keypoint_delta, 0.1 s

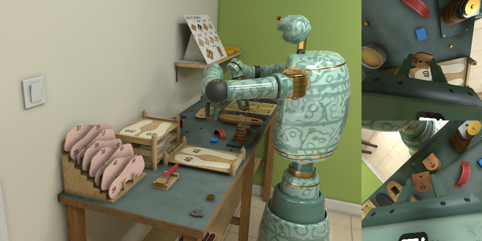R 342 494 1860, 26 95 -14, -75 11 -66, 44. L 156 502 1681, 0 100 0, 64 0 -77, 43. Base. Camera 645, 1 30 95, 100 -2 0

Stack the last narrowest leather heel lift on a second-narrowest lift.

R500507468503495499542487491 L500500501494500507507500491 B500500500
